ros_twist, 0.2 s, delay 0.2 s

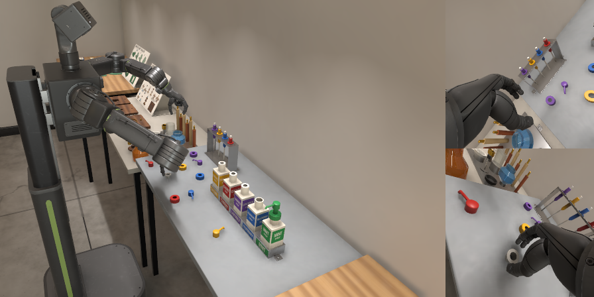R 378 -68 33, 0 0 -100, 87 50 0, 40, tips 12 13 105, 20 66 105, 5 66 105, -8 33 55, -18 32 50. L 505 119 231, 0 0 -100, -97 25 0, 45, tips 12 -11 104, 20 -68 105, 5 -68 106, -8 -34 55, -18 -33 50. Base. Camera -51 -1329 829, 44 78 -45, 88 -47 4

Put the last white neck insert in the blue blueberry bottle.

right_twist: {linear: {x: -0.001, y: 0.001, z: -0.004}, angular: {x: 0.00, y: 0.00, z: 0.00}}
right_gripper: {position: 0.025}
right_thumb: {thumb_x: 0.000, thumb_y: 0.016, thumb_z: 0.000}
right_index: {index_x: 0.000, index_y: -0.016, index_z: 0.000}
right_middle: {middle_x: 0.000, middle_y: -0.022, middle_z: 0.000}
right_ring: {ring_x: 0.000, ring_y: 0.000, ring_z: 0.000}
right_little: {little_x: 0.000, little_y: 0.000, little_z: 0.000}
left_twist: {linear: {x: 0.000, y: 0.000, z: 0.000}, angular: {x: 0.00, y: 0.00, z: 0.00}}
left_gripper: {position: 0.045}
left_thumb: {thumb_x: 0.000, thumb_y: 0.000, thumb_z: 0.000}
left_index: {index_x: 0.000, index_y: 0.000, index_z: 0.000}
left_middle: {middle_x: 0.000, middle_y: 0.000, middle_z: 0.000}
left_ring: {ring_x: 0.000, ring_y: 0.000, ring_z: 0.000}
left_little: {little_x: 0.000, little_y: 0.000, little_z: 0.000}
cmd_vel: {linear: {x: 0.000, y: 0.000}, angular: {z: 0.00}}
